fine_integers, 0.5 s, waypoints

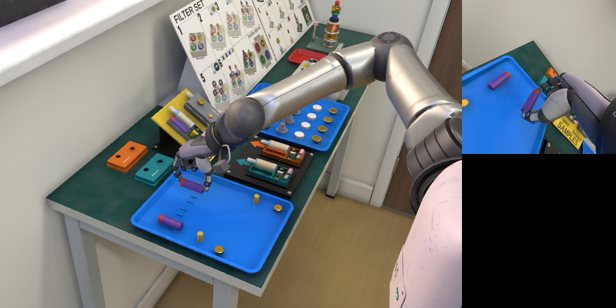R 492 -258 71, 0 0 -100, 98 -18 0, 30, tips 13 9 105, 13 68 105, 5 37 55, -8 35 50. Base. Camera 259 443 697, 17 -78 -60, -96 -26 6
49188,-25789,7104,-24091,-20126,-36,3048,1251,925,10460,1287,6788,10512,500,3678,5466,-820,3480,4972,0,0,0

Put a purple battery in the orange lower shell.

38135,-43554,6574,-24072,-20118,-15,1530,1266,1602,10364,1291,6192,10460,497,3677,5531,-818,3483,4964,-5,-22,0
